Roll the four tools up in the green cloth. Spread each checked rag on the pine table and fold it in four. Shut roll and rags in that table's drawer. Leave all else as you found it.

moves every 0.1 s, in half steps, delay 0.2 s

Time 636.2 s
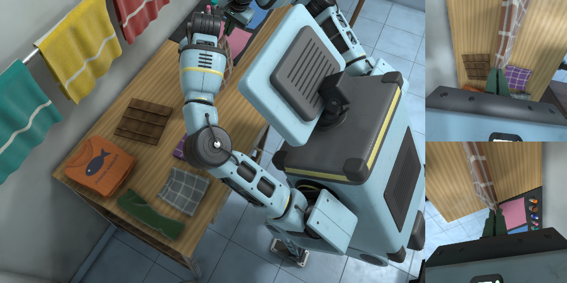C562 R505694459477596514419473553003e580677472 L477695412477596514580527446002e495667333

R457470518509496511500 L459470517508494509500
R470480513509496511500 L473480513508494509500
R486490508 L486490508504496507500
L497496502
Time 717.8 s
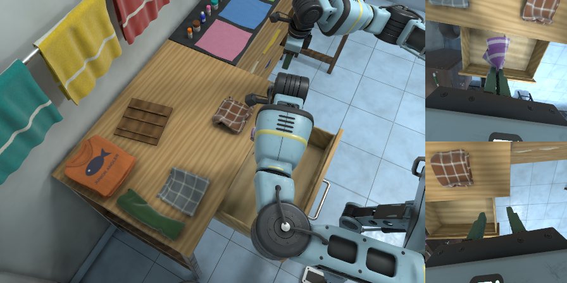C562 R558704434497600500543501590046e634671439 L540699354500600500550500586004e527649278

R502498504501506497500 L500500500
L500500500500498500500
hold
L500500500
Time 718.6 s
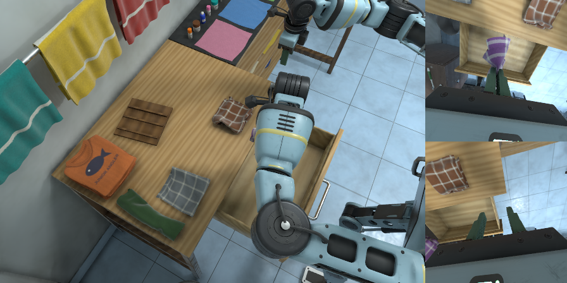C562 R558704435500600500548500588046e632668439 L540699354500600500547500588004e527649278

R500520500499500498500e494530497 L500518500499500498500e496538505
R500538500498500496500e488562499 L500536500e489576508
R499552498e488582502 L500550500e485596510
R500550500e490582503 L500550500500500500500e488596511
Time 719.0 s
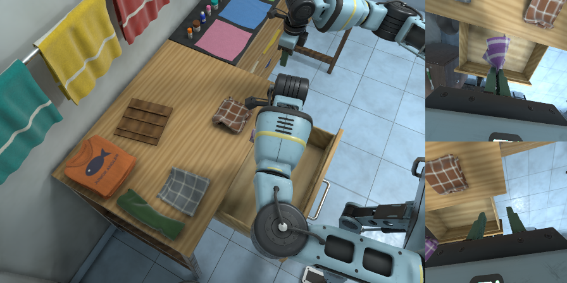C562 R558709435501600499548500588046e631675439 L540703354501600500548500588004e526657279

R500548500e493574499 L500550500e492588511
R500542500e494562501 L502542499e494572510
R498536501e494556501 L500536500e494564510
R500534500e495552503 L500536500e496562509
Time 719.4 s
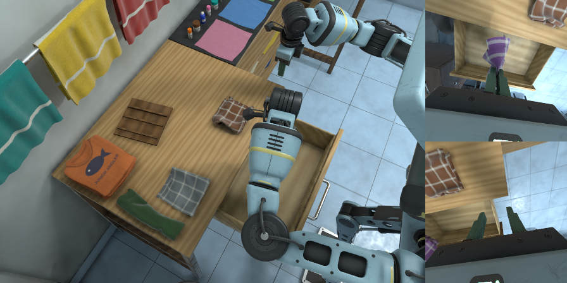C562 R558720435501600499548500588046e629691439 L540714354501600500548499588004e524677280

R500536500e497546506 L500536500e496562509
R500534500501500502500e499542507 L500536500e499564510
R500534500e499540507 L500536500e499562510
R498530501e499536507 L500532500499500503500e499560512
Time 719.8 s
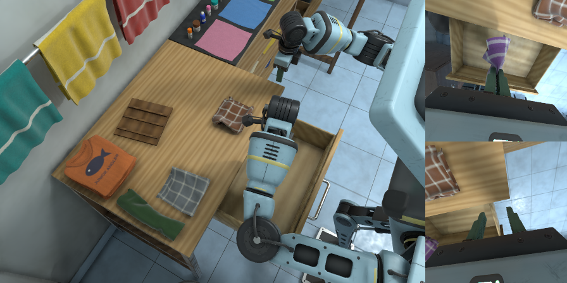C562 R558729435501600500548500588046e629702440 L540723354501600500548499588004e523691282

R500524500e497534506 L498524501e500558513
R500510500 Le504542512
R498500501501500502500
hold
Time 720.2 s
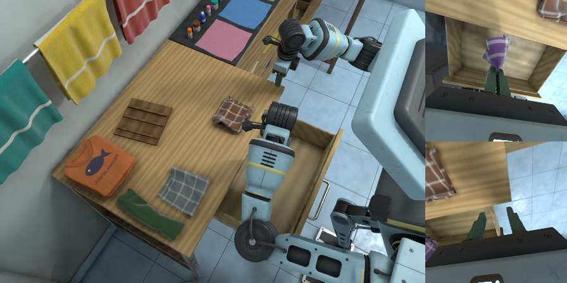C562 R557732435500600500548500588046e628709441 L540727354500600500548500588004e524703285

hold
hold
hold
hold
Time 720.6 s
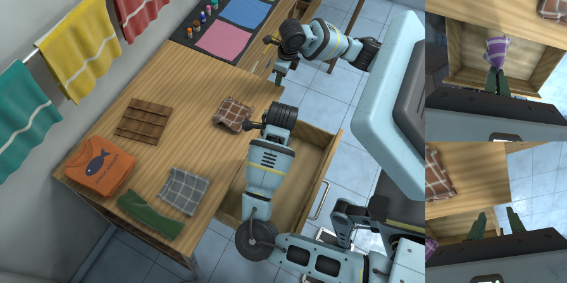C562 R557732435500600500548500588046e628708441 L540727354500600500548500588004e524703285

hold
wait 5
L505504504
L508510511e501494506
L516520521e500486509
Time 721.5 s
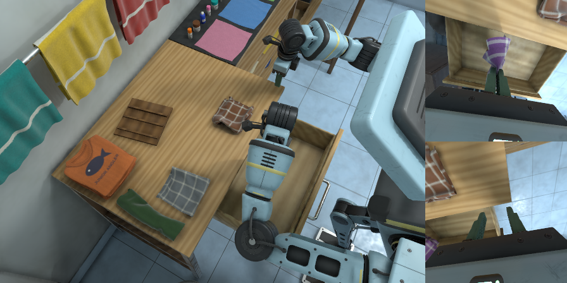C562 R557733435500600500548500588046e628708441 L541728355500600500548500588004e524703286

L520526528503500501500e501486511
L525534534e502480517
L528538539e503472523
L529540541e508470532
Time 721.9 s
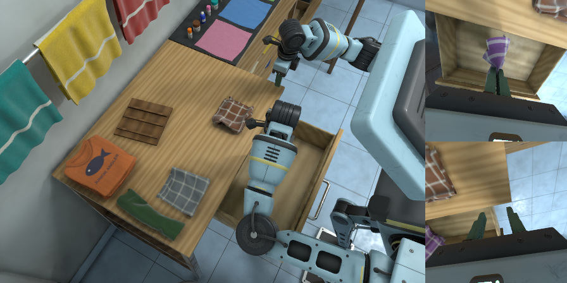C562 R557733435500600500548500588046e628708441 L545734361499600500548500588004e524699289

L529542541e513488532
L527540538e517508532
L523540535e520516532
L520538532502500499500
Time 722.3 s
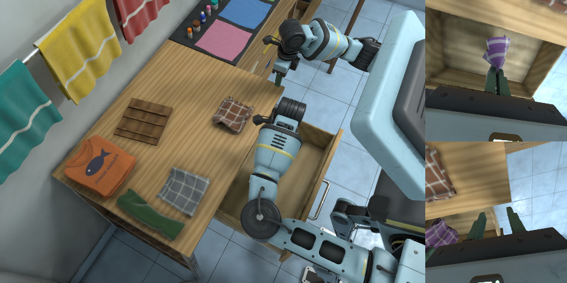C562 R557733435500600500548500588046e628708441 L551744370500600500548500588004e527696296

L518538533
L517540532504500500500
L517540532
L514540531
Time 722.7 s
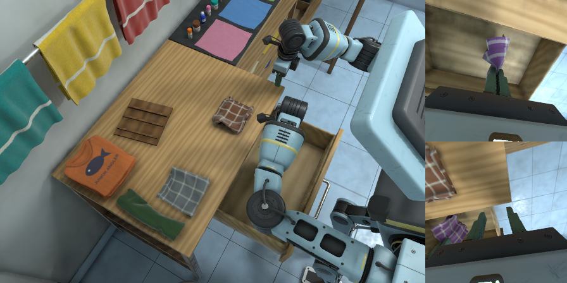C562 R557733435500600500548500588046e628708441 L555752377500600502548498588004e531701302

L512540527503500501500
L507536521504500500500
L503532514
L495528512506498499500
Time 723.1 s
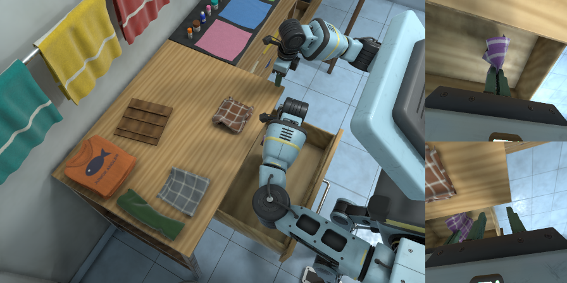C562 R557733435500600500548500588046e628708441 L557760382500600504548497588004e536705306

L487528509508498498500
L483524507510500497500
L484522504510500497500
L487522500510500497500
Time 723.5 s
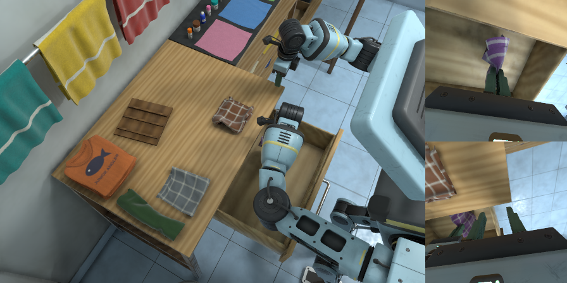C562 R557733435500600500548500588046e628708441 L555766384502600509548492588004e536709304

L490522494512500496500
L488520491512500496500
L488520486509502495500
L487520484509502495500
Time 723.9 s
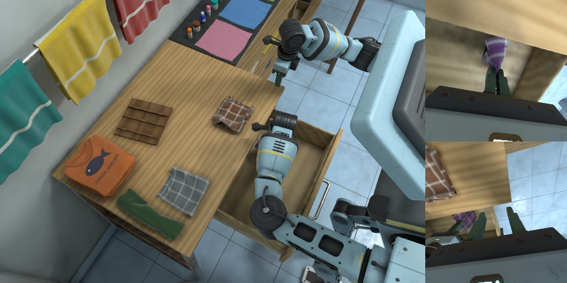C562 R557733435500600500548500588046e628708441 L553771383504599517547483586004e534713299

L486522483512500496500
L488522482512500496500
L488522482509500495500
L487522480509500495500
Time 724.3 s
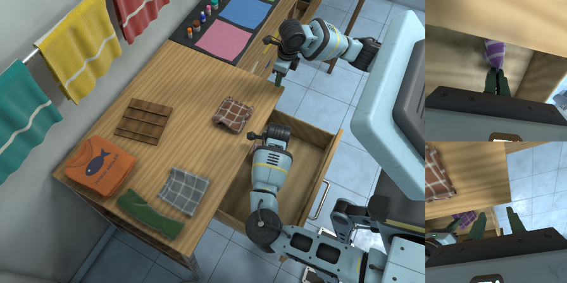C562 R557733435500600500548500588046e628708441 L550776379508597525548474584004e531717290

L486522478512500496500
L485522476512500496500
L485522476509500495500
L485524476509502495500
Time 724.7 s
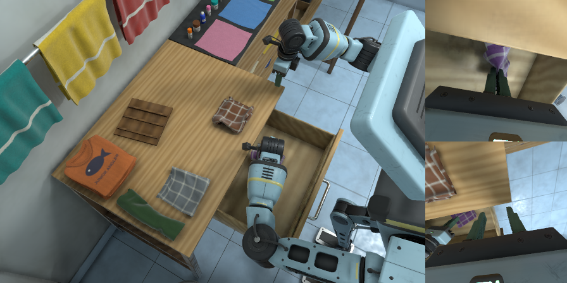C562 R557733435500600500548500588046e628708441 L546781374511594532547467582004e530722281

L485524476509502495500
L484522475511500494500
L484522475511500494500
L484522475509500495500
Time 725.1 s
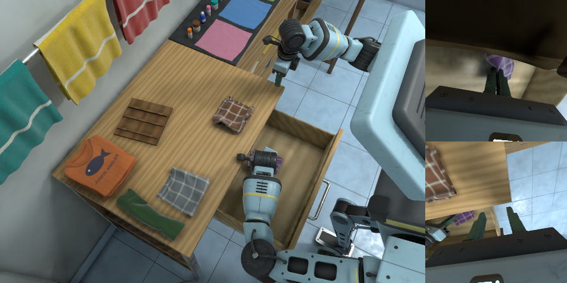C562 R557733435500600500548500588046e628708441 L543786368515591539546459579004e529725272

L487520475509500495500
L487518475507502496500
L487518475
L485518476504500498500
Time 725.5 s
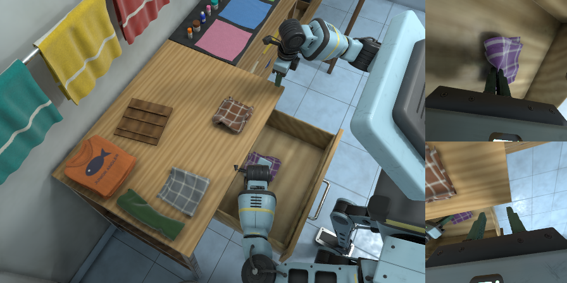C562 R557733435500600500548500588046e628708441 L540790363518588543545453576004e530728264

L485518476
L486516478504500498500
L490512481504500498500
L492510486504500498500
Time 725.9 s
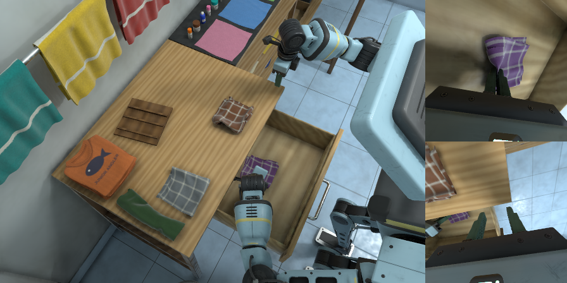C562 R557733435500600500548500588046e628708441 L537794358519587545545451575004e530729258

L495506491
hold
L499502498
Le497494499
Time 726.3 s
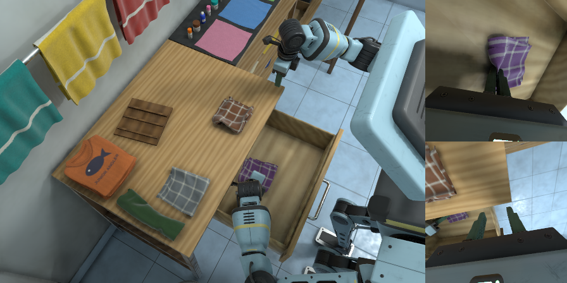C562 R557733435500600500548500588046e628708441 L536795356520586546544450574004e531730256

hold
hold
hold
L502498504500500500510
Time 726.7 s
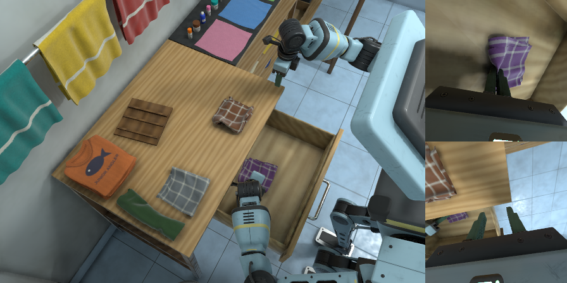C562 R557733435500600500548500588046e628708441 L536795356520586546544450574004e530729256

L504496507500500500516
L504494507
L503494505500500500505
hold
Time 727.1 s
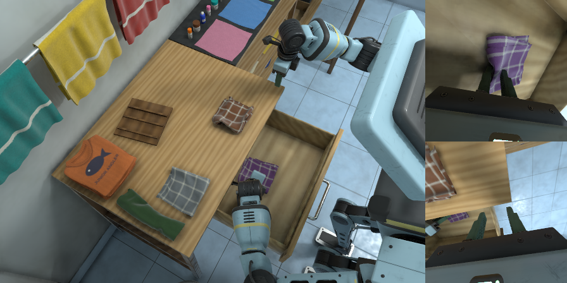C562 R557733435500600500548500588046e628708441 L537794357520586546544450574020e530729257

L500496500496500502500
L497496495495500503500
L494498489493500504500
L491498484491498505500
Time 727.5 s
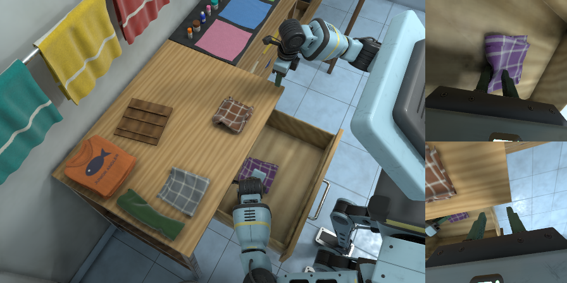C562 R557733435500600500548500588046e628708441 L536793357519588544545453576025e530728257

L492494481491498505500
L492490481491500505500
L491486484489500506500
L493480483488498507500
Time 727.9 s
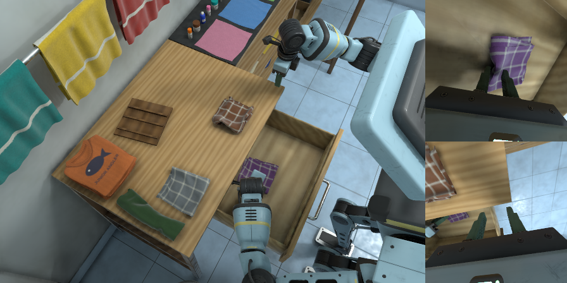C562 R557733435500600500548500588046e628708441 L535791353515591538546460579025e528726256

L495474482488500507503
L494464481487510509500
L494454476488520511503
L495442473488524511500e478454498
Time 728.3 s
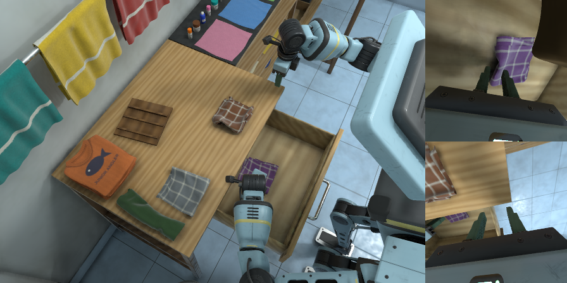C562 R557733435500600500548500588046e628708441 L533786349510595530550469581028e526722257

L495434471488524511500e478450498
L495430471488524511500e481452499
L497436474487524509503e485456501
L498452480487524509500
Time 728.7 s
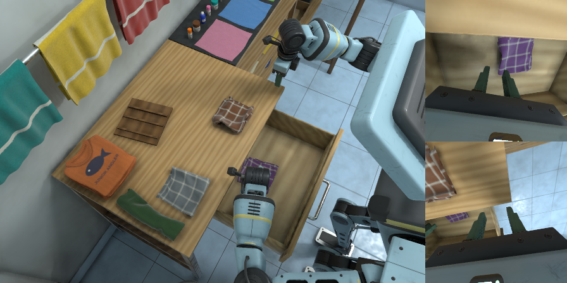C562 R557733435500600500548500588046e628708441 L532772343506598520566481573029e522712256

L497468486488522511500
L498484492492514507500
hold
hold
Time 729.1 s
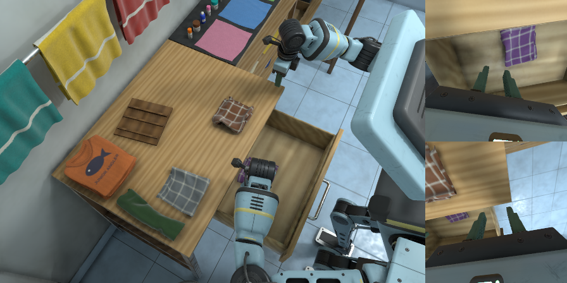C562 R557733435500600500548500588046e628708441 L532764340502599512577491563032e520706257

hold
R490500494 L494486494496516502503
R479500486e482490496 L486470487495532503504
R463502477e469476494 L474452478495536503500
R449502468e459464491 L465438469493536504500
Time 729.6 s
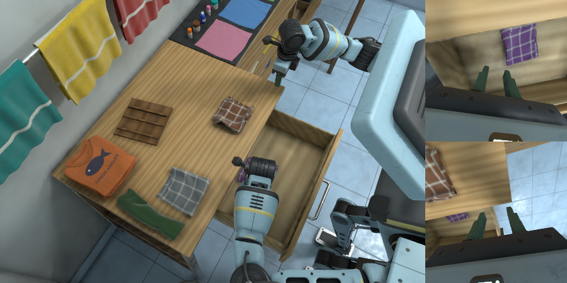C562 R555733434500600500548500588046e626707441 L530761338502600509584493553036e519703257

R435502460500502500500e448456483 L459430466493538504500
R429502457e442450477 L456434465493538504504
R425502454e437452468 L452446467493536504500
R426504451e433470456 L453464471493536504500
